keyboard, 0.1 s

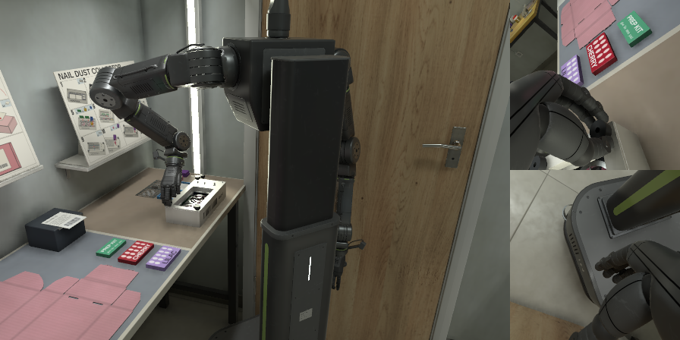R 343 889 1196, 29 82 49, -43 57 -70, 81, tips 13 -10 103, 18 89 104, 3 90 105, -11 90 102, -24 88 86. L -280 563 1150, 0 100 0, 8 0 100, 13, tips 13 -27 104, 20 -52 105, 6 -53 105, -9 -35 47, -18 -35 43. Base. Camera 1400, 1 36 93, 100 -2 0

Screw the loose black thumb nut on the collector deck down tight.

L> q6 thumb -1 1 0 index -1 -1 0 middle 0 -2 0
